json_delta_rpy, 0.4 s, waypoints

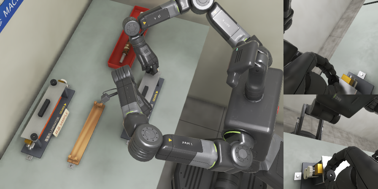R 485 -135 116, -1 -1 -100, -86 51 0, 17, tips 10 31 123, 24 58 124, 7 67 126, -10 42 56, -22 42 51. L 446 133 117, 0 -1 -100, 86 -51 0, 18, tips 19 -31 123, 24 -63 125, 7 -65 125, -10 -43 56, -22 -42 51. Base. Camera 219 784 1456, 16 -49 -85, -95 -33 1

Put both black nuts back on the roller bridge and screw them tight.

{"right": {"position": {"x": -0.4, "y": 4.2, "z": 0.8}, "rotation": {"roll": 0.3, "pitch": 0.1, "yaw": -17.4}, "grip": 0.00, "thumb": {"thumb_x": 7.4, "thumb_y": 19.1, "thumb_z": -5.3}, "index": {"index_x": -1.9, "index_y": -4.5, "index_z": -1.2}, "middle": {"middle_x": -1.2, "middle_y": -15.0, "middle_z": -5.6}, "ring": {"ring_x": -0.2, "ring_y": -0.3, "ring_z": 0.2}, "little": {"little_x": 0.6, "little_y": -0.7, "little_z": 0.2}}, "left": {"position": {"x": 0.7, "y": -0.6, "z": 0.3}, "rotation": {"roll": 0.3, "pitch": 0.1, "yaw": -17.7}, "grip": 0.01, "thumb": {"thumb_x": -7.9, "thumb_y": -26.2, "thumb_z": -11.1}, "index": {"index_x": -2.0, "index_y": 13.3, "index_z": -4.9}, "middle": {"middle_x": -1.3, "middle_y": 16.3, "middle_z": -7.4}, "ring": {"ring_x": -0.5, "ring_y": 0.4, "ring_z": 0.1}, "little": {"little_x": 0.6, "little_y": 0.8, "little_z": 0.6}}, "base": {"forward": -0.1, "left": 0.1, "turn_left": 0.0}}
